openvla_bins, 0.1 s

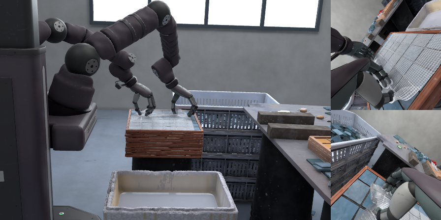R 82 16 1772, -3 95 30, 100 2 5, 52, tips 15 8 139, 21 74 140, 4 75 140, -13 75 136, -27 78 120. L -105 15 1752, 3 91 42, -98 -5 18, 15, tips 15 -25 139, 21 -57 140, 4 -55 140, -12 -52 136, -27 -54 121. Camera 1100, 3 -96 -26

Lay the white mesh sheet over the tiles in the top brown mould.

128 126 128 128 128 128 115 128 128 128 128 128 128 128 128 128 128 128 128 128 128 128 128 125 127 128 128 128 36 128 128 128 128 128 128 128 128 128 128 128 128 128 128 128
